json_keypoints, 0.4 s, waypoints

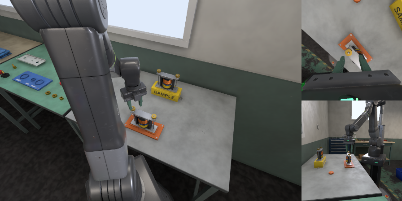R 366 -185 959, 0 0 -100, 4 -100 0, 44. Base. Head -27 47. Camera -98 -37 1508, 61 -31 -73, -45 -89 0
{"arm": {"points": [366.2, -185.1, 1079.2, 365.1, -153.1, 959.2, 367.3, -217.0, 959.2]}, "base": [0.0, 0.0, 0.000], "head": [-0.470, 0.815]}

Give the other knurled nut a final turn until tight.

{"arm": {"points": [296.9, -238.8, 1079.7, 284.2, -209.5, 959.7, 309.0, -268.4, 959.7]}, "base": [0.2, 0.0, 0.000], "head": [-0.467, 0.814]}
